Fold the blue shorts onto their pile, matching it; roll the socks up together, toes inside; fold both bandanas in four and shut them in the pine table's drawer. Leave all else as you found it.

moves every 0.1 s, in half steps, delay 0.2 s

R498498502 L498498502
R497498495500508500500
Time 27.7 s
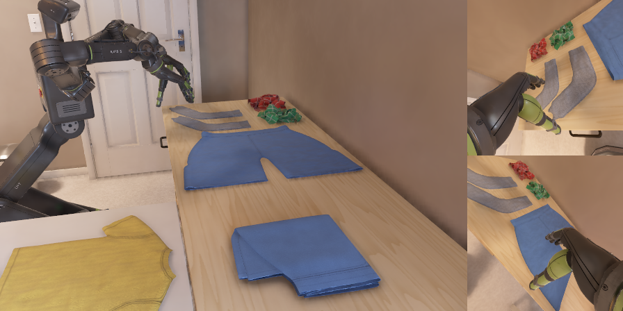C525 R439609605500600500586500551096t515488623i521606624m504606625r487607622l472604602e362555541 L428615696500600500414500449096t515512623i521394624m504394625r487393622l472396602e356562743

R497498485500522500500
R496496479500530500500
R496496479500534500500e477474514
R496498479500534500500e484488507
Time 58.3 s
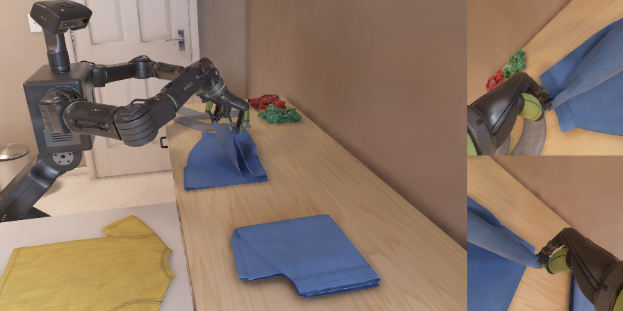C525 R495617554500600500598500521000t516536625i521551626m507550626r488547622l472549609e433587484 L473644657500600500402500479000t515464623i522452625m505454625r488453622l472451609e389597700

hold
hold
hold
hold
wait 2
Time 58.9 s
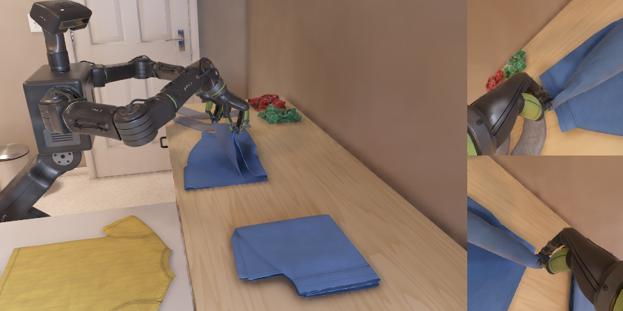C525 R496617554500600500598500521000t516536625i521551626m507550626r488547622l472549609e433587484 L474644657500600500402500479000t515464623i522452625m505454625r488453622l472451609e389597700

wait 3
R496500499
R482510496501500494500 L496500499501500494500
R469522492502500488500 L494502499502500488500
R461528490503500484500 L492504498503500484500
R461528490503500484500 L494504499503500484500
R461530490503500484500 L494506499503500484500
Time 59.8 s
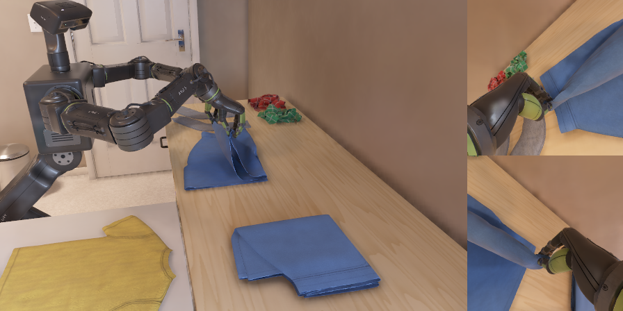C525 R492621553506600501598494521000t516536625i521551626m507550626r488547622l472549609e430589481 L473645657506600501402506479000t515464623i522452625m505454625r488453622l472451609e388598701

R463530492503500484500 L494506499503500484500
R463532492503502484500 L494506499503500484500
R465530493503502484500 L494506499503500484500
R465532491503500484500 L492506498504500482500
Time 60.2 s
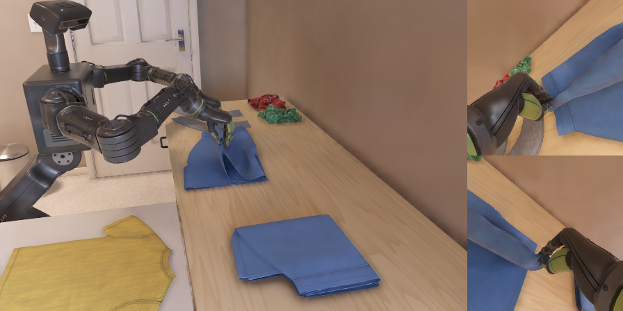C525 R484628551518598503596482521000t516536625i521551626m507550626r488547622l472549609e424593473 L473646657517598504404518480000t515464623i522452625m505454625r488453622l472451609e385600702

R467534491503500484500 L492506498504500482500
R467536491503500484500 L494508499503502484500
R469534493503500484500 L494508499503502484500
R469536492503500484500 L494508499503500484500
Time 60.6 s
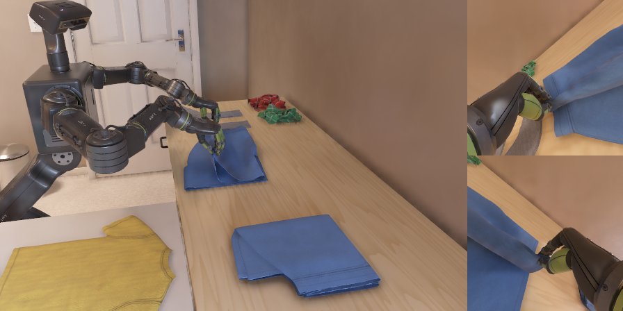C525 R478635549529595506593470519000t516536625i521552626m507550626r488547622l472549609e418598468 L472648656529595507407530480000t515464623i522452625m505454625r488453622l472451609e382604704

R471536494503500484500 L492508498503500484500
R471536494503500484500 L494508499504500482500
R471538492503500484500 L494508499504500482500
R473540492504500482500 L494508501503500484500
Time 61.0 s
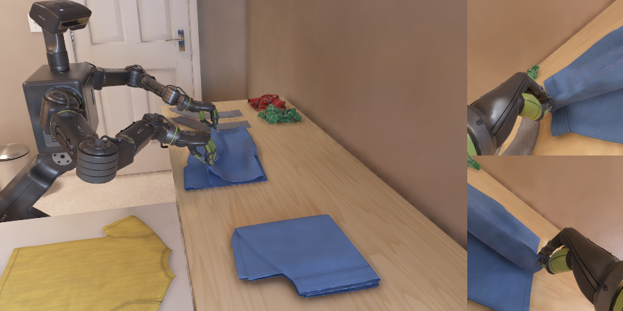C525 R472643548540591508589459518000t516536625i521552626m507550626r488547622l472549609e413602464 L472650656540591509411541482000t515464623i522452625m505453625r488453622l472451609e379608704

R475540493504500482500e485518495 L494508501503500484500e492512500
R475540493502500482500 L494510499504500482500
R477536493501500484500 L492510498503500484500
R486522497502500490500 L494504499502500490500
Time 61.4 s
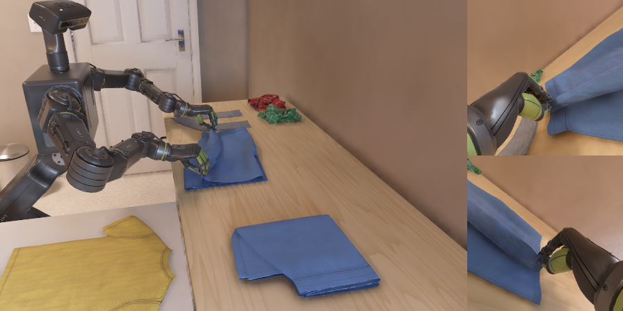C525 R466652546551585511583448517000t516536624i521552626m507550626r488547622l472549609e408607462 L471652656551585511416552483000t515464623i522452625m505453625r488453622l472451609e377611705

hold
R498498500
L500500500
hold
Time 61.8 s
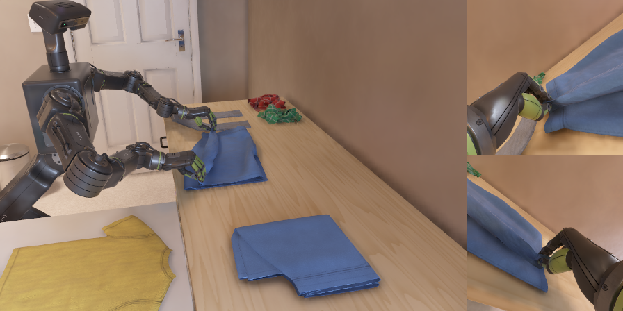C525 R464656546556582512580443517000t516536624i521552626m507550626r488547622l472549609e407610462 L471653656556582512420557483000t515464623i522452625m505453625r488453622l472451609e375614704

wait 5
Rt504536482i498477489 Lt504471486
R498496500t502525489i499487494m498495496r499506500l499506501 L496496499t503480492i498509495m500502497r499494501l499494501
R496496499t500503497i500506499m498510499r499516501l499516501 Lt501500499i500489501m499485501r499483502l498487501
R496494499t500487500i500518500m499518501r499524500l500523500 L496496501t500514502i500477501m499474502r500481500l499480500
Rt499482500i499520499m499515499r500518500l501517500 L496496501t501518502i499478500m499479500r500482499l501481499
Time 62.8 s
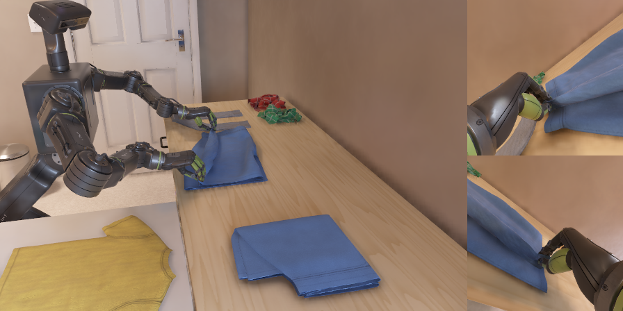C525 R464656545556582512580443517000t516537624i522552626m506552626r487551622l471552610e407610462 L470653656556582512420557483000t515463622i522451625m505451625r487449623l471447610e376614704

R498494500t499482501i499516499m499514499r501511499l501508499 L496494499i499484499m500487499r501490499
Rt500493500i500506499m499507499l501505499 Lt500506501i499494500m500497499r500494499l502494499
R496496499i500501500 L496496499t500501500i500499500
R496496499 L496496499
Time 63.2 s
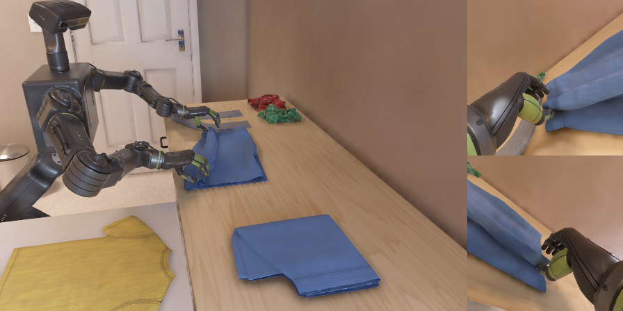C525 R464655545556582512580443517036t515521624i521573625m504571625r487572622l472572610e407610461 L470652656556582512420557483036t515479624i521427625m504427625r487429622l472427609e375613705

R496494499 L496496499r500499500
hold
hold
hold
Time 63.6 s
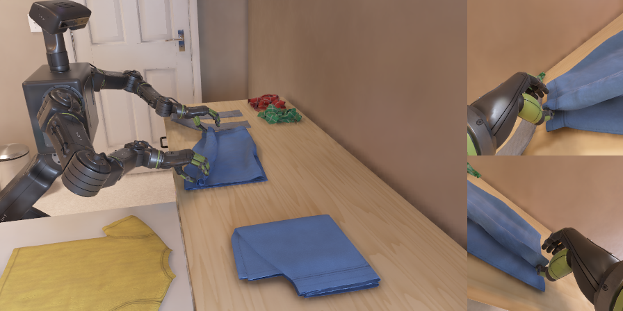C525 R463654545556582512580443517037t515521624i521573625m504573625r487573622l472575609e406609461 L470652656556582512420557483036t515479624i521427625m504428625r487427621l473425609e375613705

hold
hold
R500498502
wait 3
R500490502498500510500t500488500i500513500m500513500r500513500l500512500 L496488497496500509500t500512500i500488500m500488500r500488500l500488500
R501482504496500520500t500476500i500524500m500520501r500520501l501519498 L497478495494500519500t500524500i500476500m500481501r500477500l499477497
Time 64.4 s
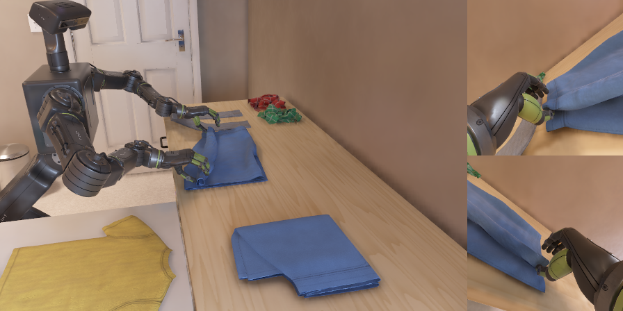C525 R464654545556582512580443517037t515521624i521573625m504573625r487573622l472575609e406609461 L470652656556582512420557483036t515479624i521427625m504428625r487427622l473425609e375613705

R501480506495500523500t500472500i500530499m500526501r500530500l500523495 L497476493495500523500t500528500i500472500m500473501r501474501l499474493
R501482506495500525500m500522499l500515495 L496480489495500525500t500520499m500477499r500479500l500483493
R502484509495500525500t500489498m500514499r500513499l500509496 L497482487495500525500t500512498i500492499r500488499
R502484509495500525500r500504499l500505497 L497484487495500525500i500497499e524470495
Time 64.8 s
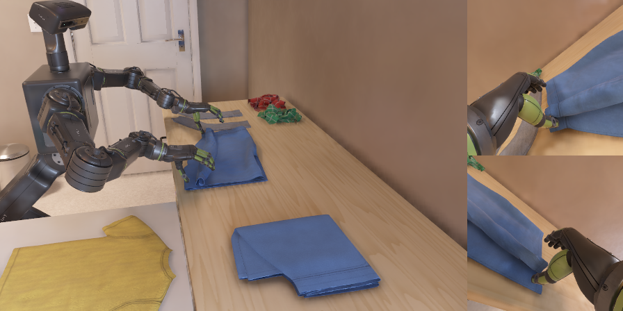C525 R463652546544589509587455518090t515495625i521602625m504597626r487600623l472597606e408607462 L469649654544589509413545482088t515505625i521400626m504404627r488402623l472401605e377610705

R500488510495500525500 L497488487495500525500
R500490512495498525500 L497488487495500525500
R502494511495500525500e527484518 L497490485495500525500
R502496511495500525500e527482518 L499494485495500525500
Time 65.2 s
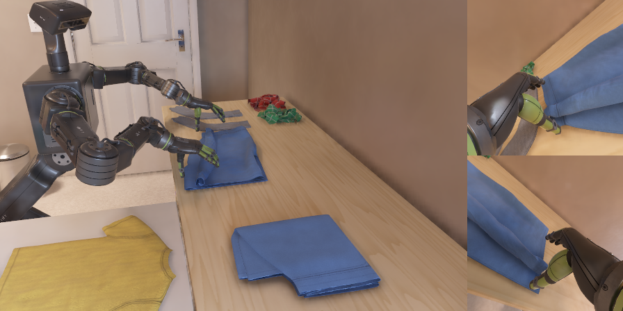C525 R464649548526596505594473520096t515488623i521606624m504606625r487607622l473602603e412604464 L468646651526596505406527480096t515512623i522395624m504394625r487394621l473397603e382604704

R501498513495500525500 L499498485495500525500
R500498512495500525500 L497500485495500523500
R501498515495500523500 L497500483495500523500
R501500515495500523500 L500500482493500525500
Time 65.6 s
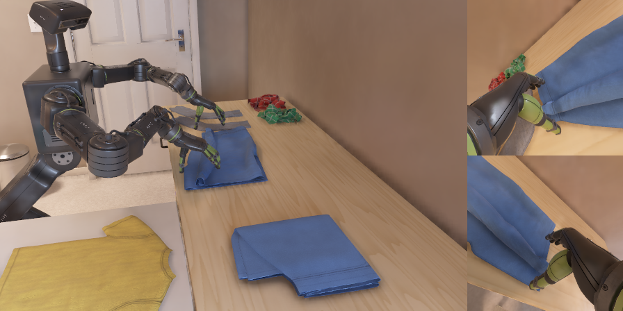C525 R464649550507600501598492521096t515488623i521606624m504606625r487607622l473602604e418601468 L467646648508600501402508480096t515512623i522395624m504394625r487393621l473397603e387600701

R501502516497500526500 L500500482493500525500
R503502517495500525500 L500504480495500523500
R503504517495500523500 L500506480495500523500
R502506519495500523500 L501508478495500525500
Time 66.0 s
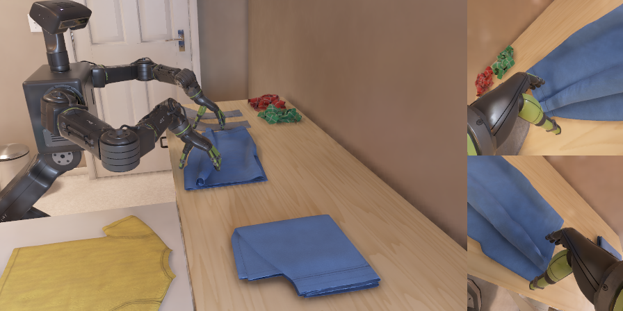C525 R464650553489599498597511521096t515488623i521606624m504606625r487607622l473602603e424600473 L466647644489599497403489480096t515512623i522395624m504394625r487393621l473397603e393599697

R500506518495500525500 L501508478495500525500
R500506518495500523500 L501508478495500523500
R500504512497500514500 L499506487497500514500
Rl499502499
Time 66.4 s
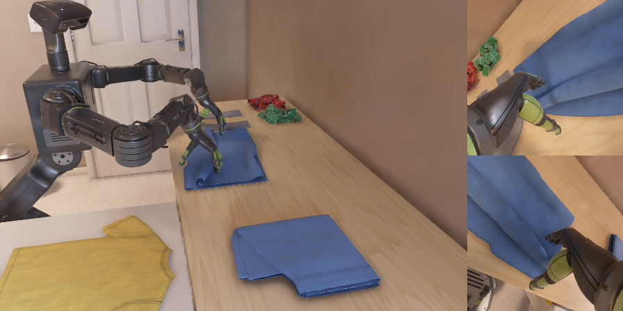C525 R464651557471595494593530520096t515488623i521606624m504606625r487607622l473602603e430600480 L466649639471595493407470481096t515512623i522395624m504394625r487393621l473397603e400599691

hold
hold
hold
L500498500
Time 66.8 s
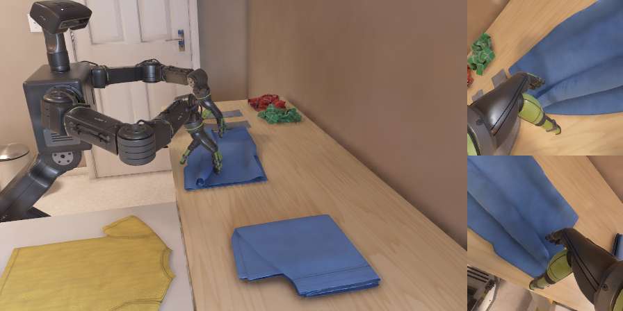C525 R463652558467594493592534519096t515488623i521606624m504606625r487607622l472604603e432600483 L466649638467594492408466481096t515512623i522395624m504394625r487393621l473397603e402599688

R500500500 L500498500
R500500498 L502498500
Le502494498
hold
L498498502
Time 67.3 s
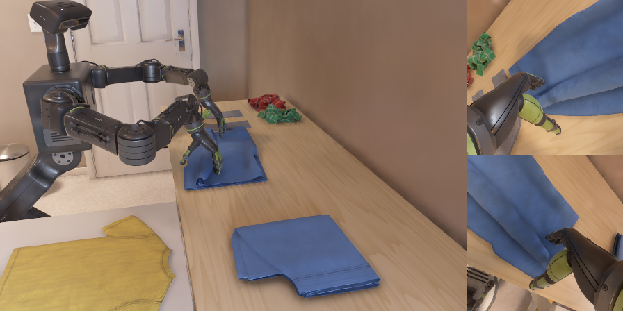C525 R464652558467594493592534519096t515488623i521606624m504606625r487607622l472604602e432600483 L466650638467594492408466481096t515512623i522395624m504394625r487393621l473397603e402599688

hold
hold
hold
hold
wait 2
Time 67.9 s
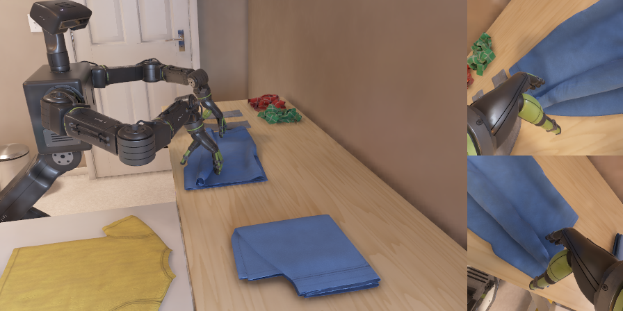C525 R464652558467594493592534519096t515488623i521606624m504606625r487607622l472604602e432600483 L466650638467594492408466481096t515512623i522395624m504394625r487393621l473397603e402598688

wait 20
R490500500 L488504498
R482500498e497496495 L478508496502500500500
R477500495e495492493 L473508494
R477498495 L471502494
R475498495500500502500 L470500496
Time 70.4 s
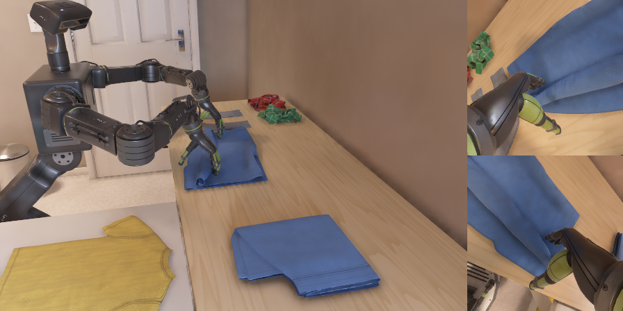C525 R462652558467594493592534519096t515488623i521606624m504606625r487607622l472604602e431600482 L464651637467594493408466481096t515512623i522395624m504394625r487393621l473397603e401599689

R474496497 L470498496
R472498496 L471498494
R473498494 L471496494
R473498494 L471496494
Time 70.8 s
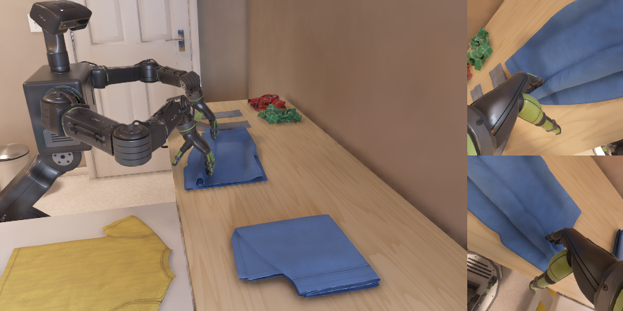C525 R456652556466594493592534519096t515488623i521606624m504606625r487607622l472604602e429599480 L457651636467594493408466481096t515512623i521395624m504394625r487393621l473397603e398600692

R473496494 L471496494
R473496494 L473496494
R473494494 L472494496
R472492496 L473490494e492488509
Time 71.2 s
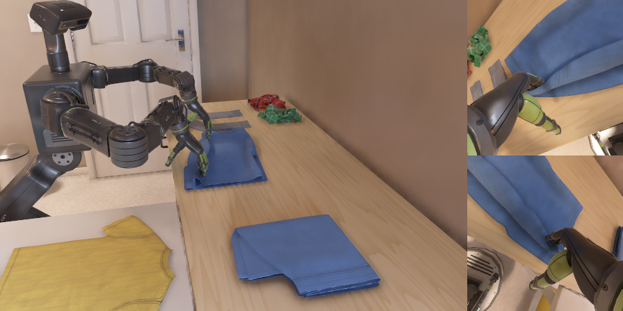C525 R451652555466594493592534519096t515488623i521606624m504606625r487607622l472604602e428599478 L452651635467594493408466481096t515512623i521395624m504394625r487393621l473397603e397600693

R472488496 L473488494e495488505
R473486494 L473486494
R475488495 L475486495
R484492497 L484490499
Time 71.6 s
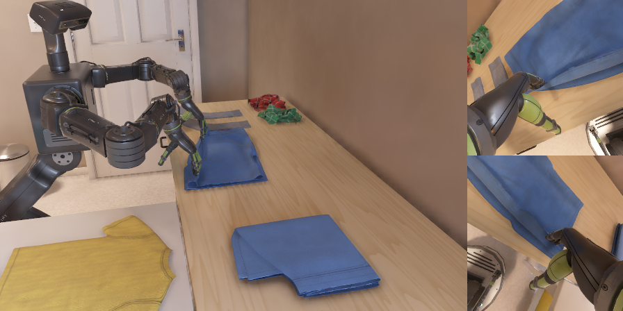C525 R445650554466594493592534519096t515488623i521606624m504606625r487607622l472604602e427599476 L446649634467594493408466481096t515512623i521395624m504394625r487393621l473397603e395598695

hold
L498498500
hold
hold
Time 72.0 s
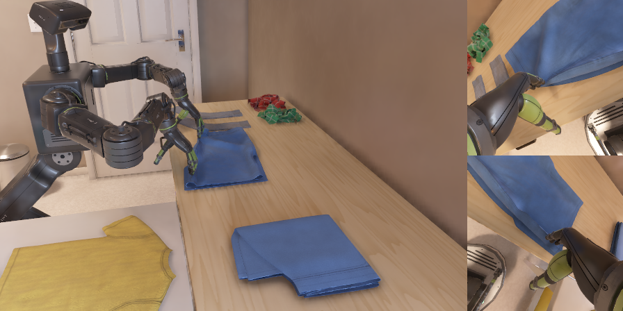C525 R443649553466594493592535519096t515488623i521606624m504606625r487607622l472604602e426598475 L443648633467594493408466481096t515512623i521395624m504394625r487393621l473397603e394598696

hold
R496496501
R495496503 L498496500
R498496502
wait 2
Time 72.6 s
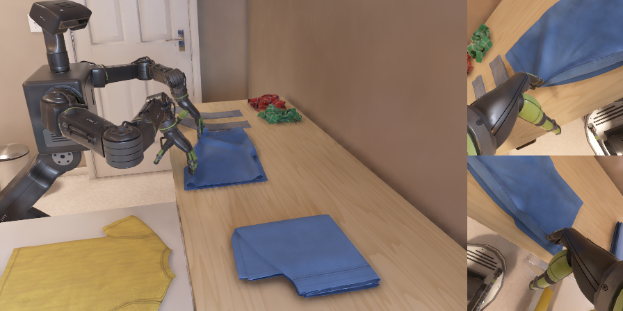C525 R442649554466594493592535519096t515488623i521606624m504606625r487607622l472604602e426598475 L443648633467594493408466481096t515512623i521395624m504394625r487393621l473397603e394598696

hold
hold
hold
hold
hold
hold
hold
hold
L498498500
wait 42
R501478496501490494500 L485470513501512494500t500491501i500509501m500510500r500510500l500508504
R502456490502480488500 L470444526500522490500t500489501i500512501m500513500r500513500l500510505
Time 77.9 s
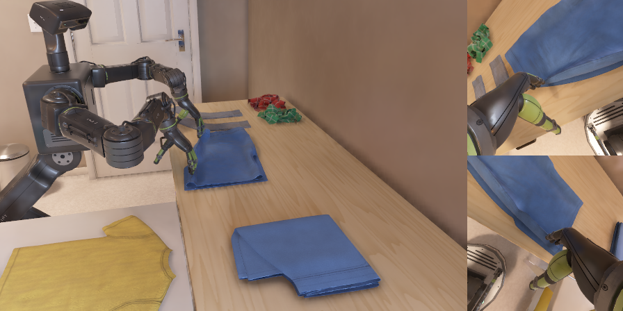C525 R442649554466594493592535519096t515488623i521606624m504606625r487607622l472604602e426598475 L443648633467594493408466481096t515512623i521395624m504394625r487393621l473397603e394598696

R506442483502478488500 L457442542500526488500t500485501i500513500m500513500r500512500l500510505
R508442479502480490500 L449456551500524488500t500487500i500511499m500513500r500512500l500511502
R508454481504478491500 L453472547499526487500t500487500i500512500m500512500r500513500l500511501
R507466485506476491500 L461486539494528489500t500487500i500513500m500512500r500512500l500511500
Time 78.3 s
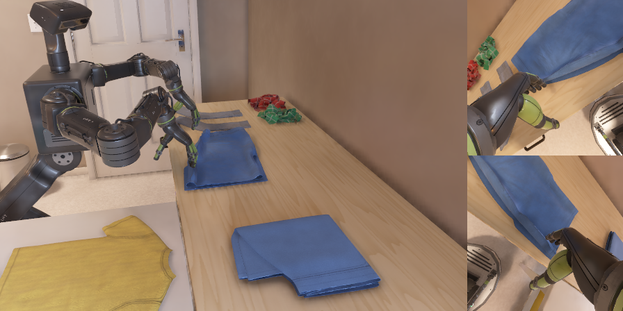C525 R444642551473596491591529530096t515488623i521606624m504606625r487607622l472604602e423595472 L438640638472596498404472493079t515501624i521407625m504406625r487406621l473407608e386594702

R509472486506476493500 L466492536494528489500t500499500i500502500m500500501l500503500
R510474484506476493500 L464492537494528489500t500491499i499505500m500502500r500505500l500502500
R508474481506474493500 L458492542492530488500t500497500i500504500m500505500r500504500l500502500
R508472479508474493500 L453492549493530486500t500496500i500505500m500505500
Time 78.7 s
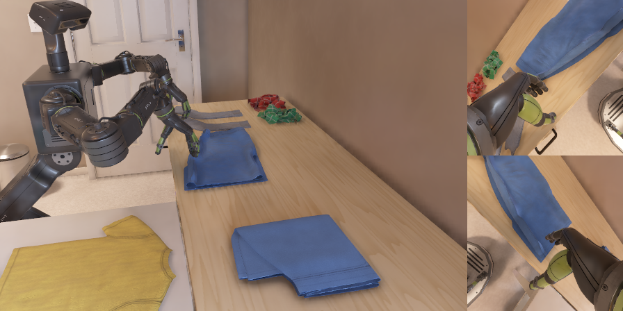C525 R446634548481598491586522546096t515488623i521606624m504606625r487607622l472604602e417593467 L430636647481598500403481513052t515487624i521421625m504419625r487420621l473420609e368594710

R511470478508476493500 L450492555493530486500t500498500m500505500r500502500
R513470476506476493500 L447492560495530487500t501487498i500506499m500502499
R516468475506474493500 L444494564494530489500t499500500i500501500m500501500
R518468471506474493500 L441496565494530489500t500502500i500499500m500501500
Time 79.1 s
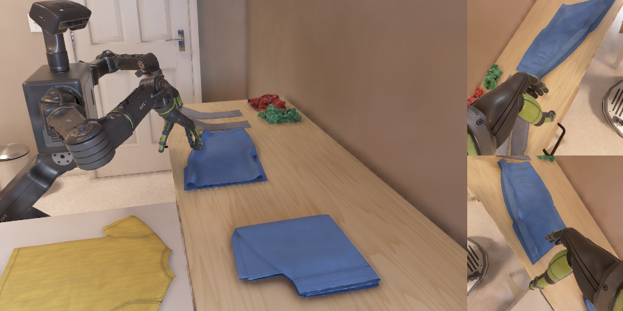C525 R449628544487599492577515562096t515488623i521606624m504606625r487607622l472604602e410592461 L421634657491600499407492535044t515483624i521424625m504423625r487424622l473422609e344593714

R518470471506476493500 L441496565494528489500
R518470473506476493500 L441496567494528489500e404494472
R518470473506478493500 L441496567494526489500
R518470473505478495500 L443498568494526489500
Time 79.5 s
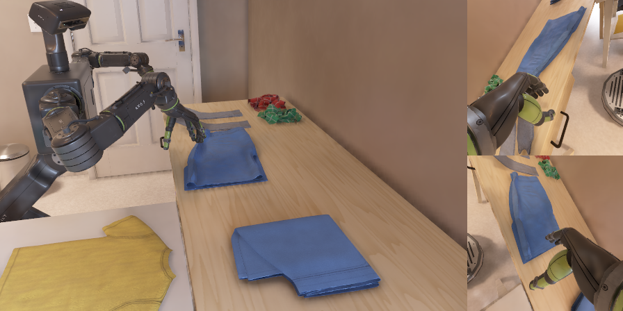C525 R453622538494600495564508576096t515488623i521606624m504606625r487607622l472604602e405592458 L409634671500600496416502554041t515481624i521425625m504425625r487424622l473422609e319590710

R518470471505478495500 L441498567496526489500
R518472473505480495500 L446498562496524489500
R512482484503488496500 L466498538497516493500
R505494495
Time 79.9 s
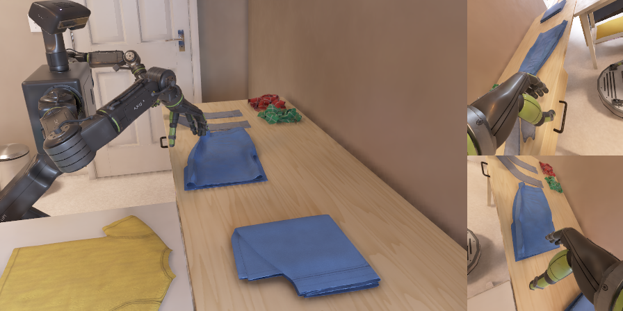C525 R457615532499600499551502586096t515488623i521606624m504606625r487607622l472604602e402591457 L397633685507599491428511568042t515482624i521425625m504425625r487424622l473422609e304590704

L502500500
hold
hold
hold
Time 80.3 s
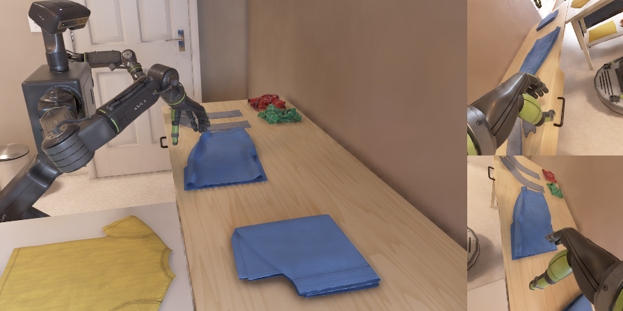C525 R459613530501600500547500588096t515488623i521606624m504606625r487607622l472604602e401591456 L392633690510599489433515573042t515482624i521425625m504425625r487424622l473422609e301591702

R500502498 L502500500
R502502498 L504502501
hold
hold
hold
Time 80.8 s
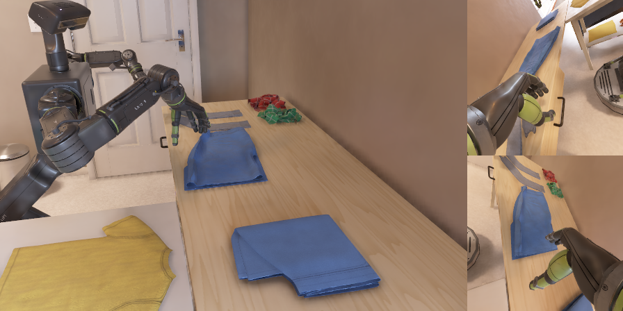C525 R459613530501600500547500588096t515488623i521606624m504606625r487607622l472604602e401591456 L392633690510599490433514573042t515482624i521425625m504425625r487424622l473422609e302590702

hold
B501500499
B504501492
B509502478
B515504463
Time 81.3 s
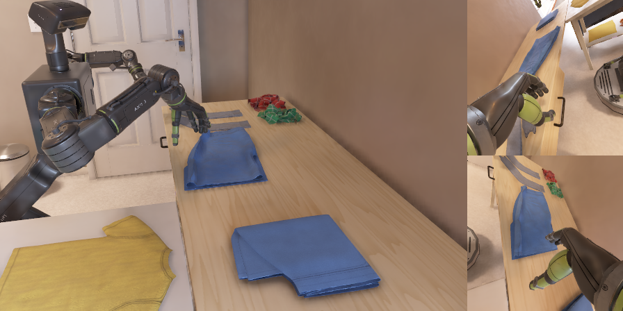C525 R459613530501600500547500588096t515488623i521606624m504606625r487607622l472604602e401591456 L393633690510599490433514573042t515482624i521425625m504425625r487424622l473422609e302590703

B521505450
B526505441
B530505433
B532506428
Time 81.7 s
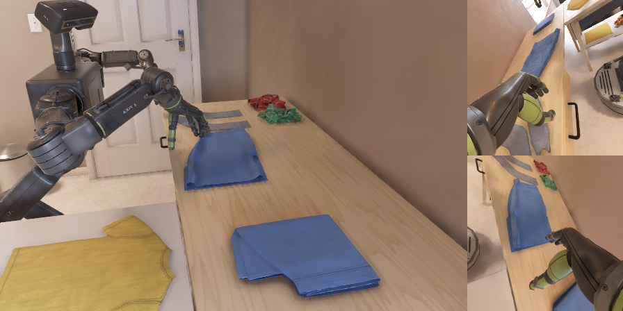C525 R459613520501600500557500582096t515488623i521606624m504606625r487607622l472604602e395591454 L413633687508599488443514581042t515482624i521425625m504425625r487424622l473422609e320590709

B532506426
B531506428
B529506431
R500500498 B526505439
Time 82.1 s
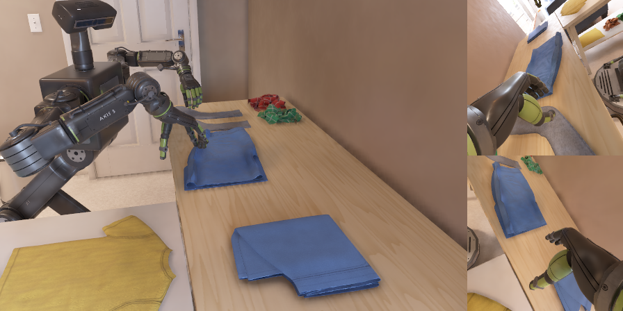C525 R457613502500600499573500568096t515488623i521606624m504606625r487607622l472604602e380591451 L447634675505599487461514591042t515482624i521425625m504425625r487424622l473422609e360590716

B522504449
B517503462
B510503476
hold
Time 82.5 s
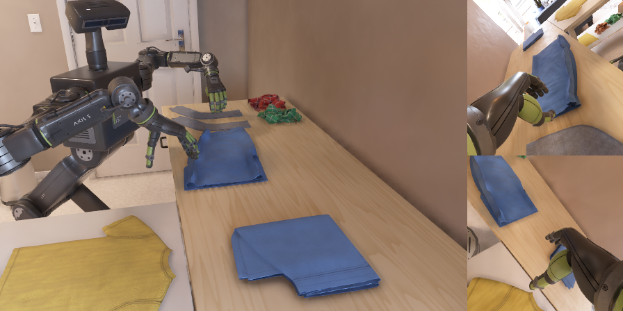C525 R452614487500600500584500554096t515488623i521606624m504606625r487607622l472604602e366591451 L473634660503599486477514596042t515482624i521425625m504425625r487424622l473422609e396590715

hold
hold
hold
hold
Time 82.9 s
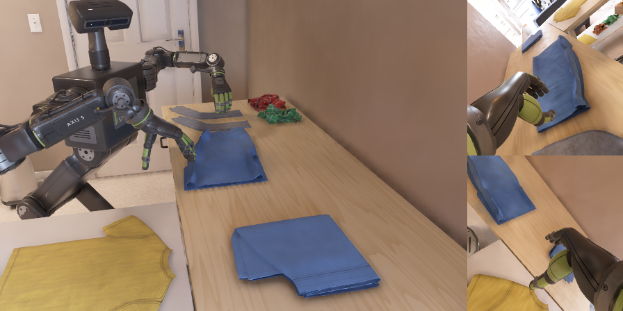C525 R450613486500600499585500552096t515488623i521606624m504606625r487607622l472604602e363591452 L476633657503599486480514597042t515482624i521425625m504425625r487424622l473422609e404590714

hold
hold
hold
hold
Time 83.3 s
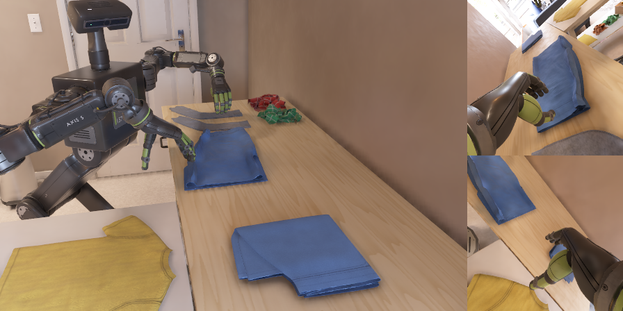C525 R451613486500600499585500552096t515488623i521606624m504606625r487607622l472604602e363591452 L476633657503599486480514597042t515482624i521425625m504425625r487424622l473422609e404590714

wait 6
L500504500
L502528502
L501554504498500500500
L501566504
L501566504498500500500
